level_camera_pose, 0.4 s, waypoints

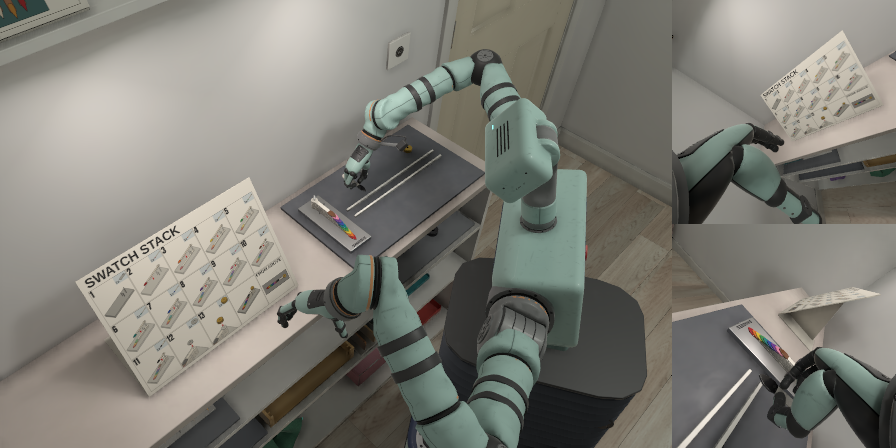R 57 1103 1124, -1 100 1, -73 0 -68, 1, tips 15 29 90, 15 47 91, 6 37 57. L -32 855 536, 0 100 0, 96 0 -29, 81, tips 13 10 103, 18 -89 104, 3 -90 105. Base. Camera 1184, 0 75 67, 100 0 0
R514776531499600501427500432001t500500500i500500500m500500500 L492714384500600500596500471081t500500500i500500500m500500500 B500500500

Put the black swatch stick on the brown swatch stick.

R496776519500600500427500432000t500502499i500499499
